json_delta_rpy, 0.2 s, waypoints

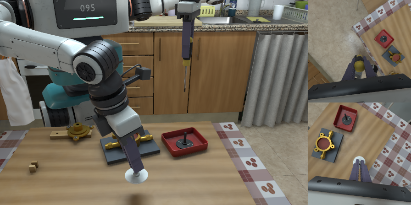R 598 -55 102, 0 26 -97, 100 1 1, 7. L 325 278 251, 0 0 -100, 64 -77 0, 28. Base. Camera 1007 -244 484, -77 45 -45, 50 87 0

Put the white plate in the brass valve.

{"right": {"position": {"x": -37.9, "y": 13.1, "z": 10.9}, "rotation": {"roll": 0.0, "pitch": 0.3, "yaw": 2.4}}, "left": {"position": {"x": -0.2, "y": -0.1, "z": 0.6}, "grip": 0.00}, "base": {"forward": -0.2, "left": 0.0, "turn_left": 0.0}}
